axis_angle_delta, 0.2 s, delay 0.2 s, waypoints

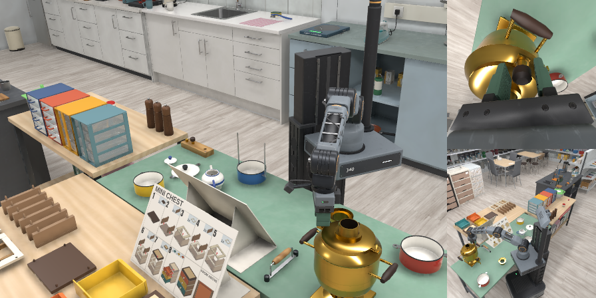R 548 -379 1001, 0 0 -100, -92 39 0, 39. Base. Camera 1542 -963 1816, -86 25 -45, 31 95 -6

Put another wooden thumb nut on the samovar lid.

position: -0.1 0.0 0.7; rotation: 0.03 0.03 1.00 0.3
base: 0.0 0.0 0.0
